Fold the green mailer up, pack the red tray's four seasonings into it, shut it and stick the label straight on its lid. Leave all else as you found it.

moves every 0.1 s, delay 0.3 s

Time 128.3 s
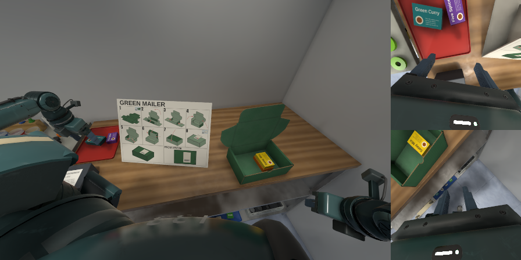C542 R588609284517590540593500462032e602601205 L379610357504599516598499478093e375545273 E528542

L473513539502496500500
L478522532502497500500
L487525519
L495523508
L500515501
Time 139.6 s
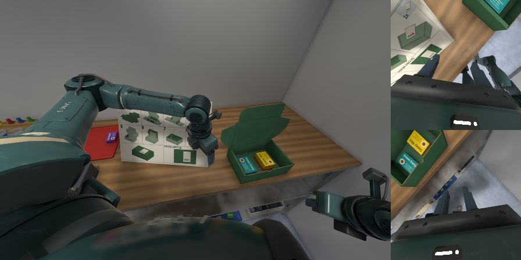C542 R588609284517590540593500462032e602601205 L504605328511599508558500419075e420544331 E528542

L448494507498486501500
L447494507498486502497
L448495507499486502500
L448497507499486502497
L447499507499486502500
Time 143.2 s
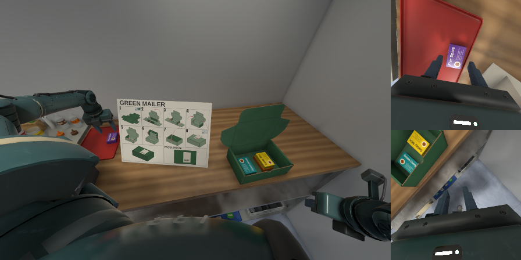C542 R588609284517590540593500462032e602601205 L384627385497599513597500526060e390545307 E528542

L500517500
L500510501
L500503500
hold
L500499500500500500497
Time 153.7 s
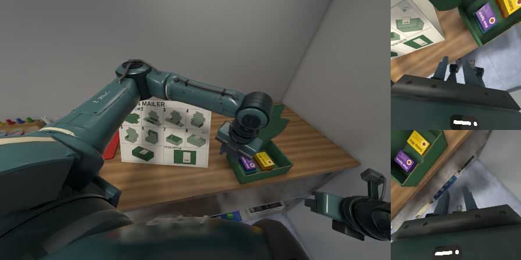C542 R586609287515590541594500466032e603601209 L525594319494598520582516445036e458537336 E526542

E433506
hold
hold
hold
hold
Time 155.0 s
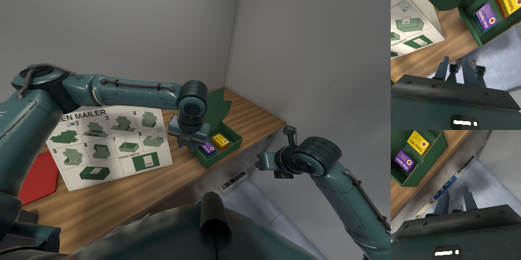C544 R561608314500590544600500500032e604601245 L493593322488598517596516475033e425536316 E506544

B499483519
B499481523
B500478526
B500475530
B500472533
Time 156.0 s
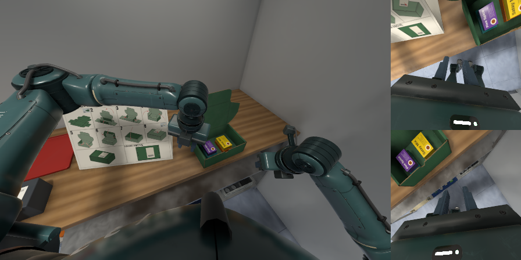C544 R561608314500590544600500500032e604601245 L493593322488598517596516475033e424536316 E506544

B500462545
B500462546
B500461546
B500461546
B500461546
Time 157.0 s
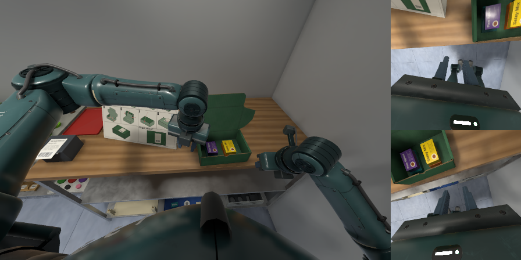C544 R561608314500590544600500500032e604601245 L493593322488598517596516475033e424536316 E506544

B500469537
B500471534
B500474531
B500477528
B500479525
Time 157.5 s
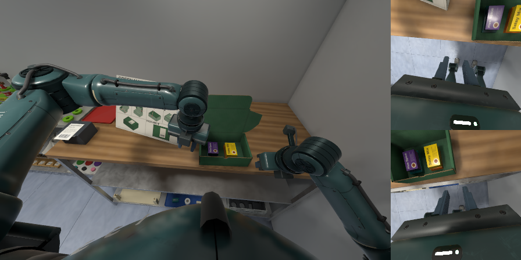C544 R561608314500590544600500500032e603601244 L493593322488598517596516475033e424536317 E506544

B499482521
B499485517
B500489513
B500492509
B500496505
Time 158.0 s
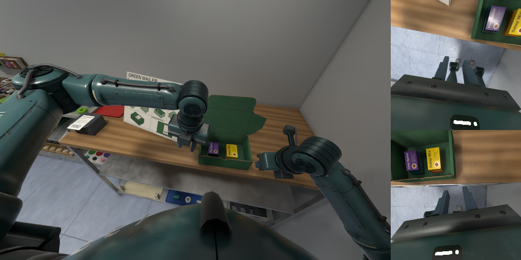C544 R561608314500590544600500500032e604601245 L493593322488598517596516475033e424536316 E506544

hold
hold
hold
hold
R504496508500493501503e512490502 L501498508501506498500
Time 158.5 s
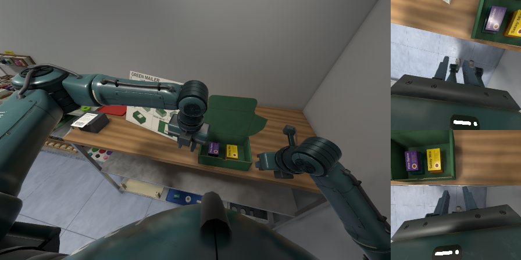C544 R561608314500590544600500500032e604601245 L493593322488598517596516475033e425536316 E506544

R507492516501486501500e523480504 L501497516501513495500
R510489520502482501500e522479504 L500496520501516494500
R510488521502481502500 L500496521501517494500
R510488522501481502500 L501495521501517494500
R510488522501481502500 L501496521501517494500
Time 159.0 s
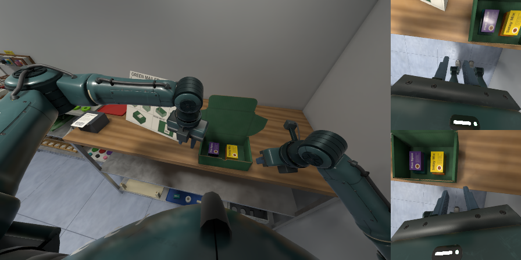C544 R565605320490589544598501520035e611594247 L494591329498598520590510458033e420536315 E506544

R511488522502481502500 L501496521501516494500
R511488522502481502500 L501496521502516494500
R510488522502481501500 L501496521502517493500
R510488522502480501500 L501496521501517493500
R510489522501480502500 L501496520501517494500
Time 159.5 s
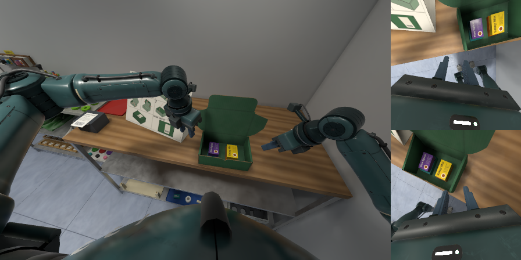C544 R570599331472587540586504550035e615588252 L494589339514597520576502435033e413538312 E506544

R510489522501481502500 L501496520501517494500
R510488522502481501500 L501496521501517494500
R510488522502481501500 L501495521502517494500
R510488522502481502500 L501496520502517494500
R511488522502481502500 L501496520501516494500e504502502
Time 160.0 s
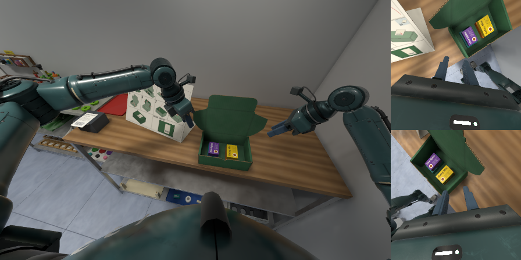C544 R576592344455585528560505580035e614581264 L495587352533594513548496413033e410542311 E506544

R511488522502481501500 L501496521501516494500
R511488522502481501500 L501495521502517494500
R510489521502482501500 L501496520502517494500
R508491518501485501500 L501496521501517494500
R505495510501491500500 L501496521501517494500
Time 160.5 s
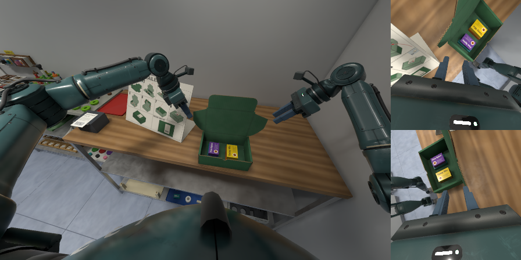C544 R582586355445583514531504595035e608570280 L496584362545589504521494403033e413544312 E506544

L501496520502517494500
R501500500 L501496519502516494500
L501496517501514495500
L501498511501508497500
hold
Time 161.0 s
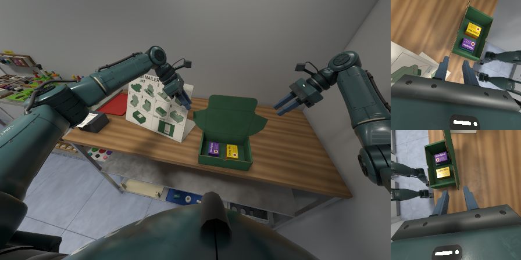C544 R584584360443582507516503599035e604563287 L496582373554583490490495401033e425546316 E506544

hold
R500500500 L499500500500500500500
hold
hold
R495506501 L507509499
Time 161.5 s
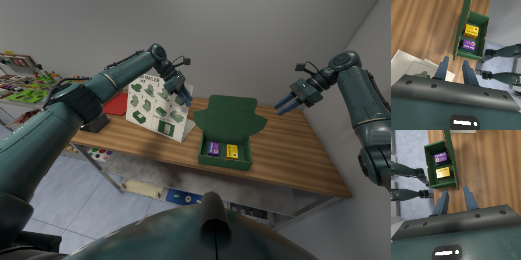C544 R584584360443582507516503599035e604563287 L496582376556582487482497402033e430546317 E506544

R490512503500501500500 L514518498
R487517504 L517522497500501500500
R486518505500501501500 L515520498
R487517503 L513519497
R490514502500501500500 L511516498500500500467
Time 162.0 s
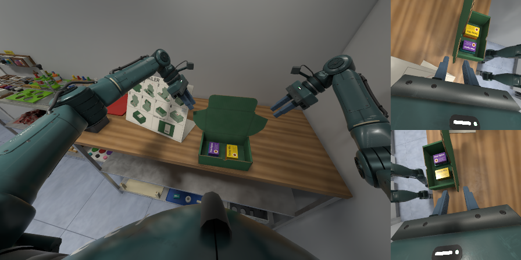C544 R581588361443582507517503598035e603565287 L501588375556582487481496402033e433549317 E506544

R491513501 L507510498
R491512502
R494507501
hold
R501500500
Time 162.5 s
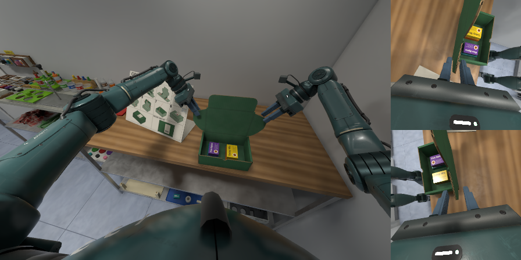C544 R575596362443582508518503598035e600570286 L506595374556582486481496402011e436552317 E506544

R501500500500500500465
hold
hold
hold
hold
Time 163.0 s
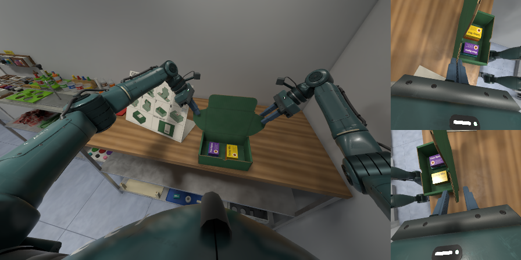C544 R574597362443582508518503598021e600570286 L506594374556582486481496402002e436552317 E506544

hold
hold
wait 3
L500499500
hold
hold
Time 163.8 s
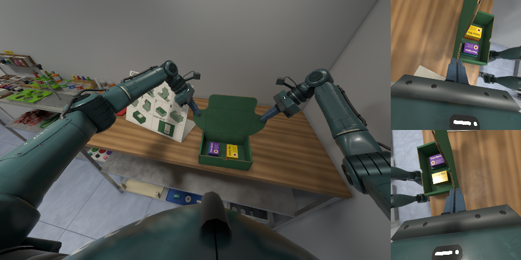C544 R574597362443582508518504598002e600570286 L506594374556582486481496402002e436552317 E506544

R499500497500508500500 L499499497501493500500e483499498
R498501494501515499500 L499499494501485501500
R498501492501518499500 L499500491501482500500
R498501492501518499500 L500500492501482500500
R497501493501518499500 L500501492502482500500
R497502492501518500500 L501500492502482500500e479496494
R496502492501518500500 L501501491502482500500e482492495
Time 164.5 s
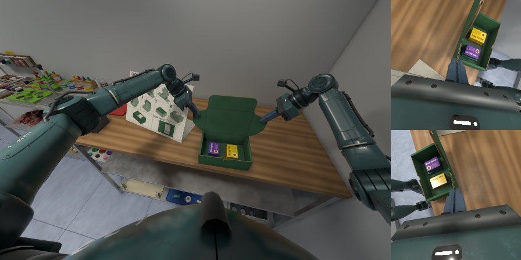C544 R574597360448582523542501591002e605578278 L506595371557582502505499400002e423553315 E506544

R496502493502518500500 L501501492502482500500e485494495
R495503493502518500500 L502501492502482500500e491496497
R495503493502518500500 L502501492502482500500e494496498
R495503494502518501500 L503502492502482499500e496495499
R495504494502517501500 L503502492502482499500
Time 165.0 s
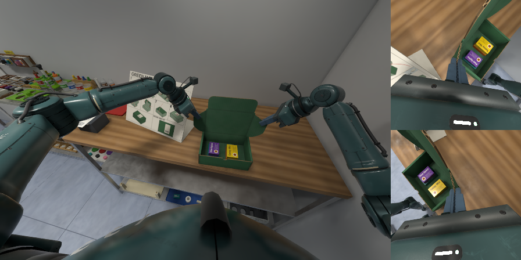C544 R572597356460581543570497572002e609585267 L506595367554581525538503408002e413551312 E506544

R495504494502517501500 L504502492502483499500
R494504495502518501500 L504502493502483499500
R494505495502518501500 L505503493502483498500
R494505495503518502500 L506503493502482498500
R493505495503518502500 L506503493502482498500
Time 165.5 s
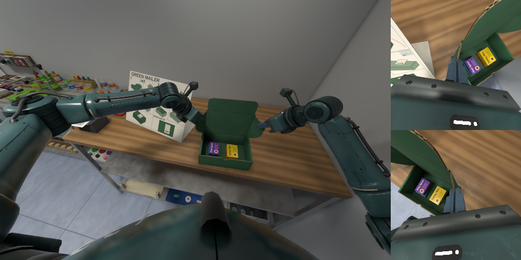C544 R569597352476577559589494544002e608590260 L507595362544577546567506426002e412550311 E506544

R493505496503517502500 L506503493502483498500
R493505497503517503500 L506504494502484497500
R493506497503517503500 L507504494502483497500
R493506497504517503500 L507504494503483497500e521508505
R493506497504517503500 L507504494503483497500
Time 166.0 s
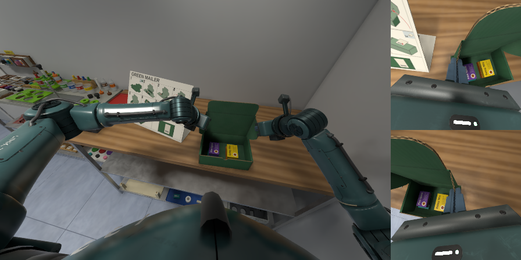C544 R565598349496572569599495511002e602597258 L509596359530572563588505453002e418555313 E506544

R492506498504517504500 L508504495502484496500
R492507498505515504500 L507505495503485496500
R494510494509509501500 L505509491508491496500
R495514491514503499500 L503512488514498497500
R496516489517500498500 L501515486516501498500e501515495
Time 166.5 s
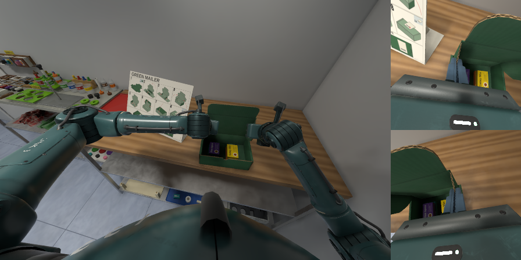C544 R561600347517563575597501477002e592604258 L512598355512563577599499486002e430561315 E506544

R496517489516499497500 L500515487516501498500e502515495
R496517490516499497500 L500516488516501498500e503517494
R497517491516500496500 L500517489516501497500e504519493
R497518492517500496500 L500518490516501497500e506519492
R498518493517500496500 L500518490517501497500e507519492
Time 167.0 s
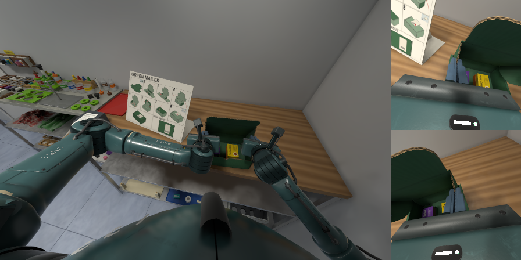C544 R560606342521537591597504476002e593609237 L511604349513537592599497487002e431570312 E506544

R498518494517500495500 L500519492517501497500
R498517496516500495500 L500518493515501498500
R498512498509500497500 L501512495509501499500
R498505500
R498502501
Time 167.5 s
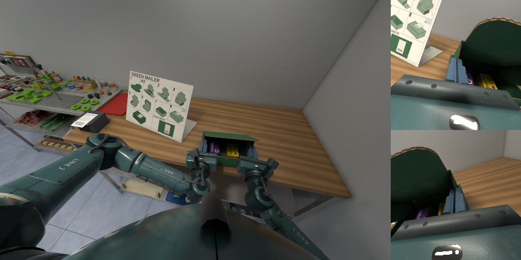C544 R559616337522502598597506478002e588612221 L511613345515502599599496485002e435580307 E506544

hold
L501503498499501500515
hold
hold
hold
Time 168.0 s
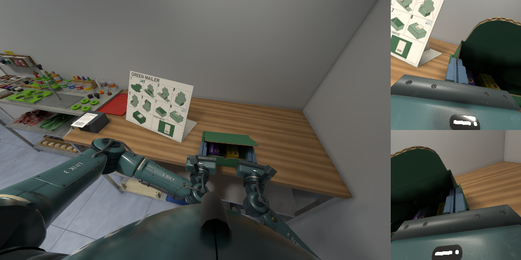C544 R559616337521502598597506478002e587612221 L511614344515502599599495485008e436582307 E506544

R500502501500500499500 L500500501
hold
L500500499
L499499489500499500500
L498499479
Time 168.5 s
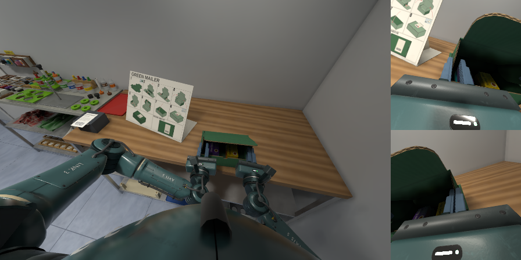C544 R559616337521502598598505479002e587612221 L511614344516502599599496484017e436582307 E506544

L493497478500503500500e486508492
L488495483500509500500
L483494496501514500500
L483493506500517501500
R500501501 L486491510499517504500
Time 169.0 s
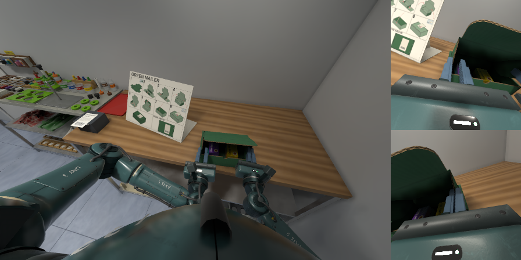C544 R558617337521501598598505479002e587612221 L508613336521502598598495479017e430584304 E506544

L489490510497515507500
L493489509496513511500e474462505
L495488509496511514500e480461505
L497487510496510515500e483460504
L497487510495510515500e482464499
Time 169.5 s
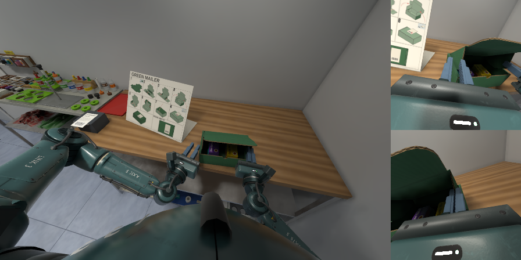C544 R559616337521501598598505479002e587612221 L501607340548509587588504452017e411566307 E506544

L498486510495510516500e481469495
L498486510496510516500e487465497
L499487509496511515500e493462499
Re498501500 L500487508495511516500e496464498
L501487508495510516500
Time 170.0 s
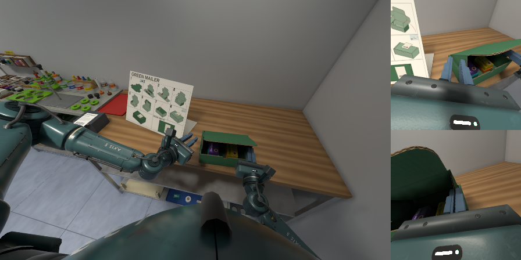C544 R559616337521501598598505479002e587612221 L500600345558531575572523435017e402547306 E506544

L502487507495510515511e507458500
L503487506495507515500e514457501
L505486506494504515525e523455502
L507486505493503515500e530452501
L509487503493502515521e535450498
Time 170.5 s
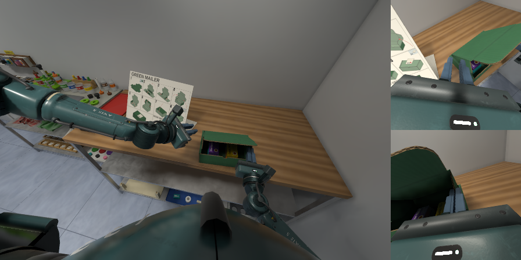C544 R558616337521501598598505479002e587612221 L501593348558554561550535421026e404525306 E506544

L510487501493501516500e541453495
L511488500493501516519e544458493
L514490500493501515500e543467493
L516492500493502515540e537481496
L523494499492505514540e528501505
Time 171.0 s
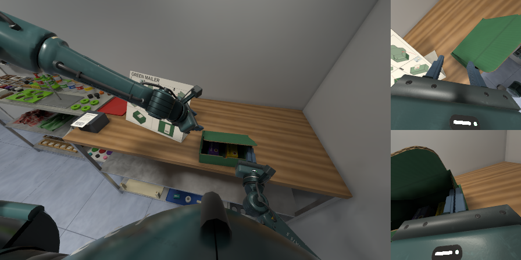C544 R558616337521501598598505479002e587612221 L506585350542575551536538415064e424500304 E506544

L530496497491509514500e526513512
L535499496491511514500e533517514
L539501496491511514500e541518512
L540502496491511513500e546520509
L539503496491511513500e549522505
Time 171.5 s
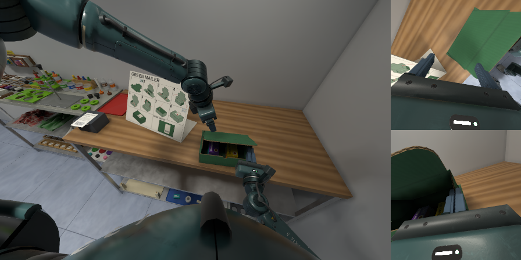C544 R559616337521501598598505479002e587612221 L520582349524590535515532407105e442500307 E506544

L535505495492511513500e549523501
L529509493493510512500e545524498
L517515491494507508500e530519498
L505520491495504505500
L498520492496502503500
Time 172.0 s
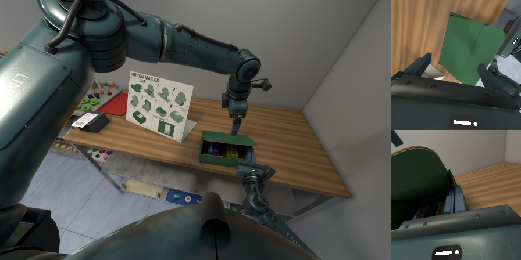C544 R558616337521501598598504479002e587612221 L539585345506598516489517402110e468512309 E506544

L498519492496501501500
L499519493495500500500
L499521494494500501500
L499522496494500501500
L500522499496500501500
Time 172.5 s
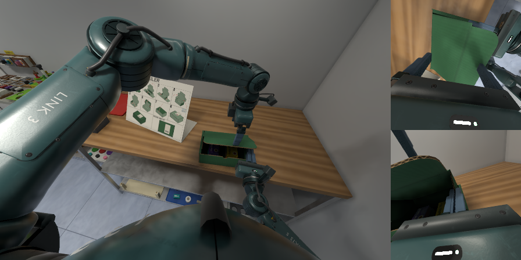C544 R558617337521501598598505479002e587612221 L540595340501600507484507401109e472520310 E506544

L500520502
L500518504500500500500
L500516506
L500514507
L500509506
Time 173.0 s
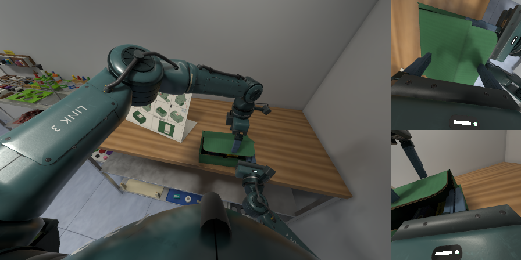C544 R558617337521501598598505479002e587612221 L540605340500600499484499401110e474528312 E506544

hold
hold
hold
R500500500499501500515
hold
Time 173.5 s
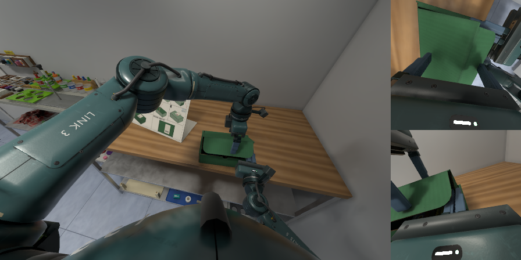C544 R558616337521501598598505479002e587612221 L540608341500600499484499401110e475531312 E506544

R500501500499500500500
hold
hold
hold
R499500495
R497499484
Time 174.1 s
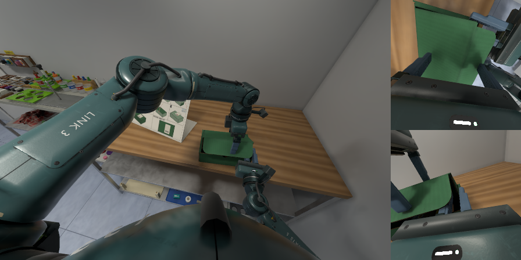C544 R558617337521502598598504479017e587612221 L540608341500600499484499401110e475531312 E506544

R498499478498500498500
R502499480494500493500
R507501486491501489500
R510502493489502487500e511495499
R511503497488502486500e511495505
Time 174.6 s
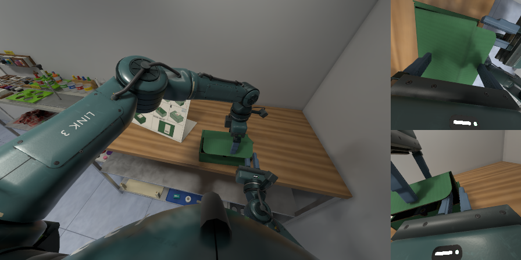C544 R558616329521505598598499479017e589610215 L540608342500600499484499401110e475531312 E506544

R511502500488502486500e510496508 Le499503501
R513501503486502490500
R515500506484503497500
R515499508483503502500
R515498510482503505500
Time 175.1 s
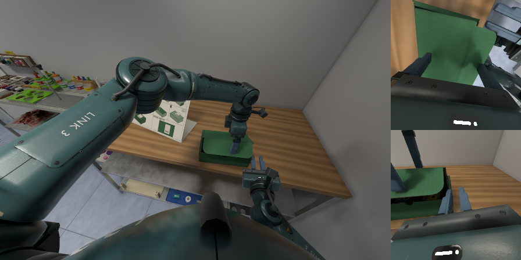C544 R564617327527521594594472479017e594608217 L540608342500600499485499401110e474532312 E506544

R515497512482503507500
R514497513482503507500
R513497513482503506500
R512497513482503506500e501496538
R511496515484500506523e504492535
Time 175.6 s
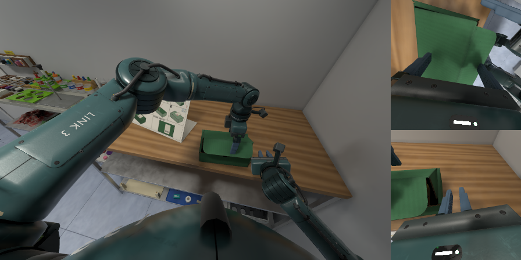C544 R573615333530552580595473482017e597607231 L540608342500600500485500401110e474532312 E506544

R512495517487495505500
R512494519490489504500
R510494522492485504500
R509493524493483504500
R508492524494482504500
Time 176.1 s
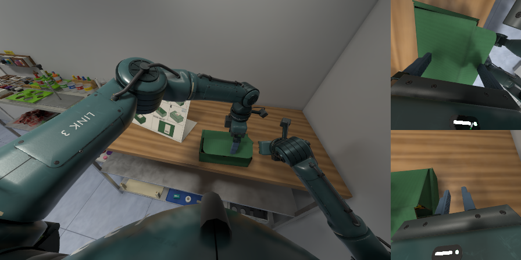C544 R580613342521574564597479493037e601602247 L540608342500600500485500401110e474532312 E506544

R508492524494482503500
R507492524494482503500
R507493525494482504500
R506493524493482504500
R504494523494482503500
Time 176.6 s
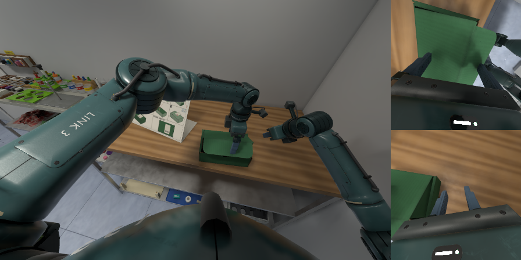C544 R585608355495582557595487527040e607593258 L540608342500600500484500401110e474532312 E506544

R501496522494482503500
R497500520495482503500
R492503520498482502500
R485509519501481501500
R478514518503481501500
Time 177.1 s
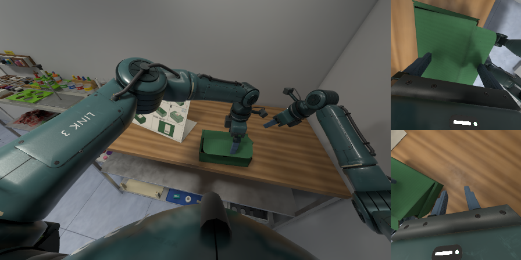C544 R587606367472587542581499558040e604583274 L540608342500600500484500401110e474532312 E506544

R472518516505482500500
R469519515505482500500
R467521513505482500500
R467520513505482500500
R464522510504483500500
